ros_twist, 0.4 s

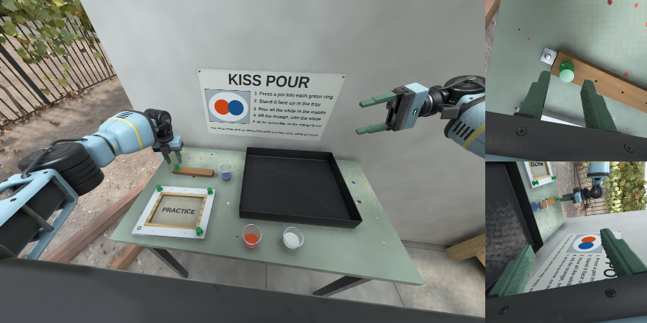R 584 -293 347, -3 94 -34, -2 34 94, 80. L 622 370 74, 0 0 -100, 18 -98 0, 38. Base. Head 6 44. Camera 128 8 580, 72 7 -69, 10 -99 0

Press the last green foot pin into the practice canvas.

right_twist: {linear: {x: 0.000, y: 0.000, z: 0.000}, angular: {x: 0.00, y: 0.00, z: 0.00}}
right_gripper: {position: 0.080}
left_twist: {linear: {x: 0.002, y: -0.001, z: -0.072}, angular: {x: 0.00, y: 0.00, z: 0.00}}
left_gripper: {position: 0.038}
cmd_vel: {linear: {x: 0.000, y: 0.000}, angular: {z: 0.000}}
head: {pan: 0.00, tilt: 0.00}
